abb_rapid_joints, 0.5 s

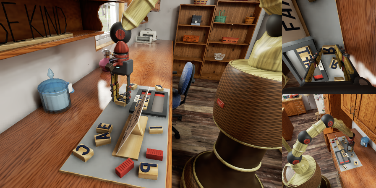R joints -1 43 17 81 0 38 118, 695 16 51, 0 0 -100, 89 -46 0, 49. Torso joints 228. Camera 656 652 396, -7 -89 -45, -100 6 4
MoveAbsJ [-1.3,43.3,17.1,81.2,0.0,38.0,118.4], vmax, fine, tool0;
g_MoveTo 48.8;
Set_torso [228.0];

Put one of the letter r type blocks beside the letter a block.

MoveAbsJ [2.7,33.6,19.6,91.3,1.2,38.6,104.3], vmax, fine, tool0;
g_MoveTo 38.0;
